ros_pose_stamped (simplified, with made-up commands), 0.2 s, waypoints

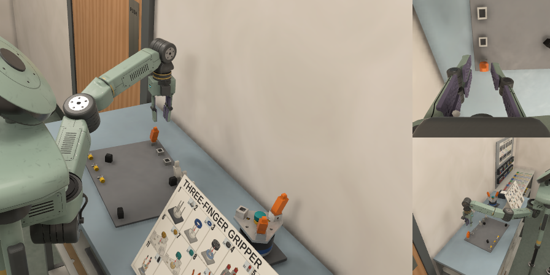R 730 408 157, 0 -1 -100, -99 15 -1, 32. Base. Camera -15 -936 1014, 49 70 -52, 84 -53 9
pose: {position: {x: 0.7300, y: 0.4077, z: 0.1574}, orientation: {x: 0.654, y: -0.757, z: 0.006, w: 0.002}}
gripper: {position: 0.0323}
base: {forward: 0.0000, left: 0.0000, turn_left: 0.000}

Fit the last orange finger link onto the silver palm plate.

pose: {position: {x: 0.7286, y: 0.4376, z: 0.1391}, orientation: {x: 0.668, y: -0.744, z: 0.001, w: 0.000}}
